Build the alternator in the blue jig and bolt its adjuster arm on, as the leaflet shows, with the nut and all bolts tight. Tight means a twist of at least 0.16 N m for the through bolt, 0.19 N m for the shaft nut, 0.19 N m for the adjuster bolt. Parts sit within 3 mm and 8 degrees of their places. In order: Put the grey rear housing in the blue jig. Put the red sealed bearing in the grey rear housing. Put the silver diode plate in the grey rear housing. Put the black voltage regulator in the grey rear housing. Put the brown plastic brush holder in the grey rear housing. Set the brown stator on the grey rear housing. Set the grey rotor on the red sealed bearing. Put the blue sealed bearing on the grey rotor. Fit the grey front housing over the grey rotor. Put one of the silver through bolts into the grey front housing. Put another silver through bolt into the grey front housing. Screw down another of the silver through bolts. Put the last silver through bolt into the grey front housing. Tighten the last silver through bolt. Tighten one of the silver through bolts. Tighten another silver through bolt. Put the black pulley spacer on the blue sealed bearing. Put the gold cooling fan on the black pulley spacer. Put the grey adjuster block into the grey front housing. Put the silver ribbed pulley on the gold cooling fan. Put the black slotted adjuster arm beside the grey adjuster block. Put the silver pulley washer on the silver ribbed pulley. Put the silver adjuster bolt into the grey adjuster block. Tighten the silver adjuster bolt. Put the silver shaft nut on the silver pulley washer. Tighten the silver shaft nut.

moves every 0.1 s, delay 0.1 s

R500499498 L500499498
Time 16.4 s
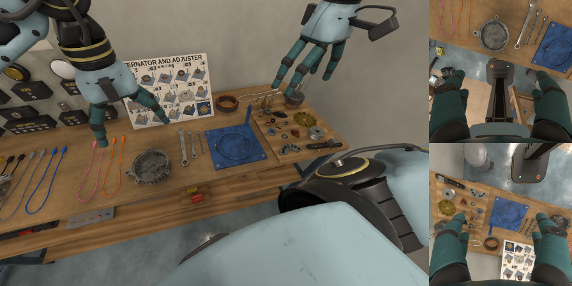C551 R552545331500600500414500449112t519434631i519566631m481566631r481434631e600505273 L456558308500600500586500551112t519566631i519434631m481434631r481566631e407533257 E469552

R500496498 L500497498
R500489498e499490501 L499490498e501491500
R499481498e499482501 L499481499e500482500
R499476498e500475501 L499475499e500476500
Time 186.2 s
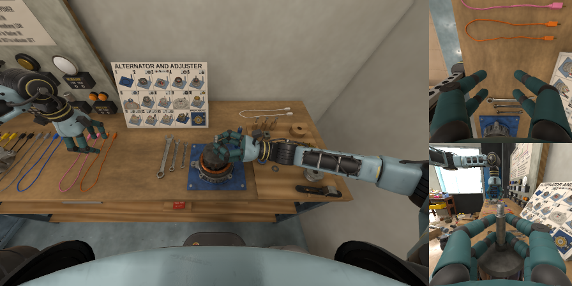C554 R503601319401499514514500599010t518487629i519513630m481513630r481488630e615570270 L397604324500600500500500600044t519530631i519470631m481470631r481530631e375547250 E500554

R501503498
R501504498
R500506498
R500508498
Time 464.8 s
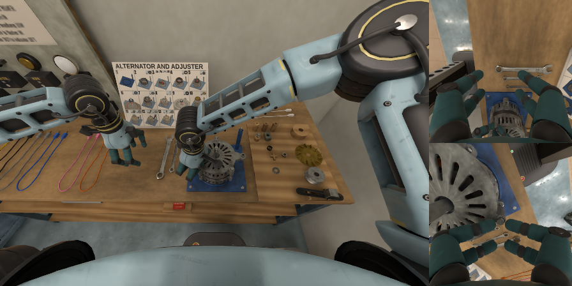C553 R484616307493600505447500415011t519486609i519514609m481513609r481487609e553521297 L437602313500600501501499600055t519535632i519464631m481465631r481535631e379543262 E500554

R502500500500506500500
hold
hold
hold
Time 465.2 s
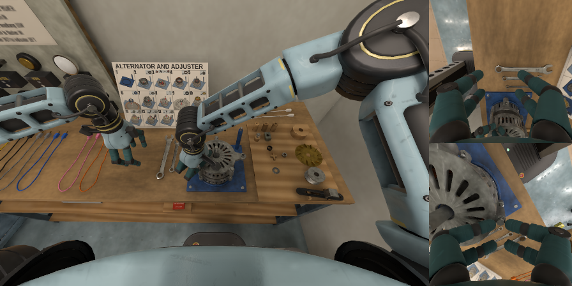C553 R485616308493600505440500420011t519486609i519514609m481513609r481487609e553521297 L437602313500600501501499600055t519535632i519464631m481465631r481535631e379543262 E500554

Rt500505500i500495500m500495500r500504501
hold
Rt500505500i500495500m500495500r500505500
Rt500505500i500495500m500495500r500505500
Rt500499500i500500499m500495500r500505500
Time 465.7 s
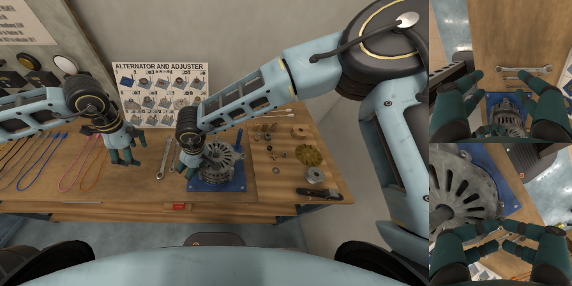C553 R485616308493600505440500420003t519491609i519510609m481509609r481490609e553521297 L437602313500600501501499600055t519535632i519464631m481465631r481535631e379543262 E500554

Rt500502498i500496497m500496497r500504497
Rt500502498i500496497
Rt500504498i500494497m500496496r500504496
Rm500495497r500505497
R501500499500501501500t500505498i500493497m500495497r500505497
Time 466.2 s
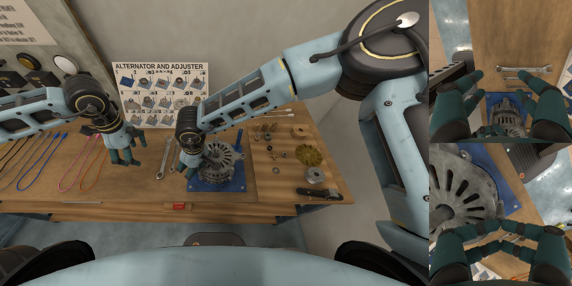C553 R485616308493600505440500420001t519492609i519508608m481506608r481494608e553521297 L437602313500600501501499600055t519535632i519464631m481465631r481535631e379543262 E500554

R501501499500505501500t500505497i500493495m500495496r500505496
R502501500500509501500i500492495m500494496r500506496
R502501500500508500500
Rt500506496i500491494m500493495r500507495
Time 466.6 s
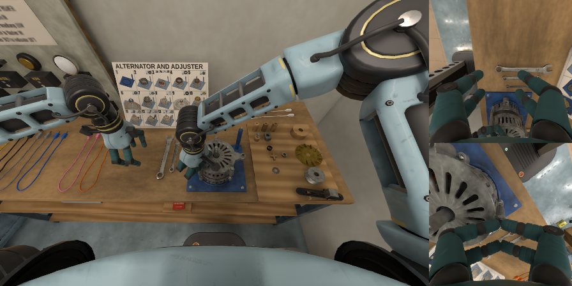C553 R485616308493600505436500423000t519492609i519508609m481505608r481494608e553520296 L437602313500600501501499600055t519535632i519464631m481465631r481535631e379543262 E500554

R501501499
Rt500507495i500490492m500492494r500508494
hold
Rt500508494i500489491m500491493r500509493
R501501499501503501500
R501501500501508501500i500487490m500490492r500510492
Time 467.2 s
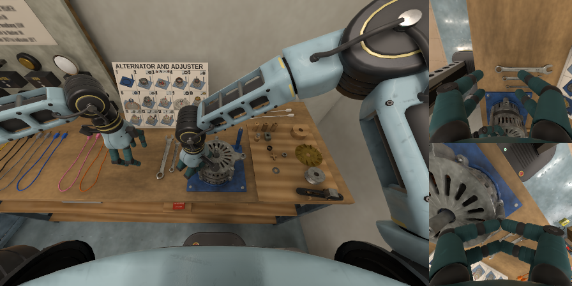C553 R485616308494600506434500425000t519492609i519508609m481505608r481494608e553520296 L437602313500600501501499600055t519535632i519464631m481465631r481535631e379543262 E500554

R502501500500509500500
R501501499500507500500t500509493i500486489m500489491r500511491
R501501499
Rt500510492i500485488m500488490r500512490
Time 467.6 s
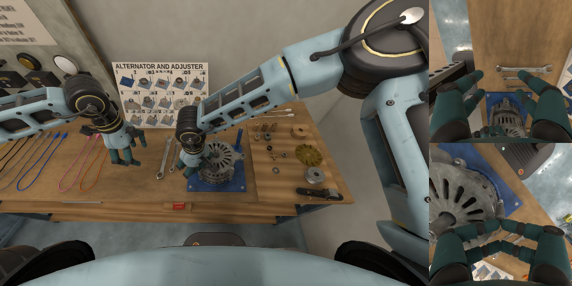C553 R485616308494600506429500430001t519492609i519508609m481505608r481495608e552519296 L437602313500600501501499600055t519535632i519464631m481465631r481535631e379543263 E500554

hold
Rt500511492i500484487m500488489r500513489
hold
R501501499500505500500t500512491i500483486m500487488r500513488
R502501500500508500500
R502501499500508501500t500512490i500482484m500486487r500514487
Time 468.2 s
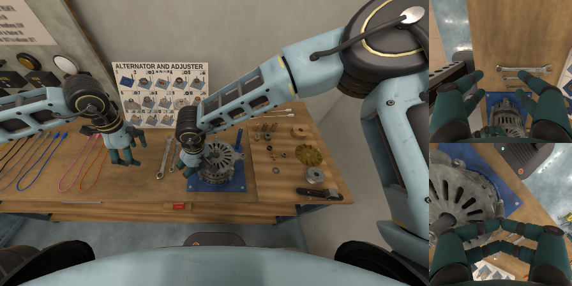C553 R485616308494600506427500431001t519492609i519508609m481505608r481495608e552519296 L437602313500600501501499600055t519535632i519464631m481465631r481535631e379543262 E500554

hold
R501502499t500513489i500482483m500485486r500515486
Ri500481482m500485485r500515485
hold
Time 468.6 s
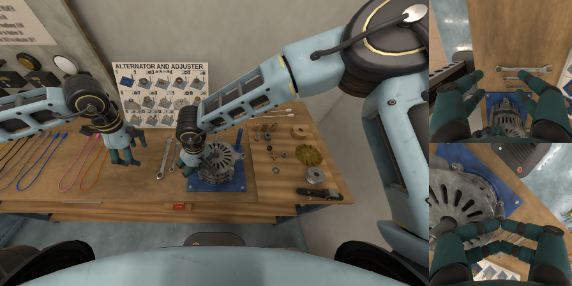C553 R485616309494600507423500436001t519492609i519509609m481505607r481495607e552519296 L437602313500600501501499600055t519535632i519464631m481465631r481535631e379543262 E500554

Rt500514488i500480481m500484484r500516484
R501502499500503500500
R502502499500508500500t500514487i500480479m500483483r500517483
R502502499501509500500
R502502499501507500500t500515486i500479478m500483482r500518482
